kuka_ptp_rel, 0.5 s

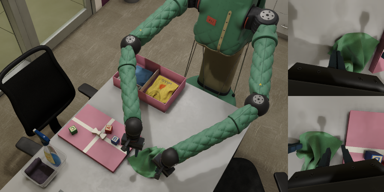R joints 85 12 -93 53 -96 74 24, 1049 -6 827, 16 5 -99, 30 -95 0, 34. L joints 82 23 -93 54 100 -71 17, 1036 149 780, 3 -26 -96, -18 -95 25, 2. Torso joints 606. Base. Camera 1670 474 2324, -51 -34 -79, -56 83 1

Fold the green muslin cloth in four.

R: PTP_REL {A1 -1.96, A2 -2.41, A3 -0.34, A4 -4.35, A5 -0.41, A6 -1.90, A7 -1.71}
L: PTP_REL {A1 -0.49, A2 0.18, A3 0.96, A4 -0.33, A5 0.99, A6 0.11, A7 -0.89}
L: GRIP(0.0)
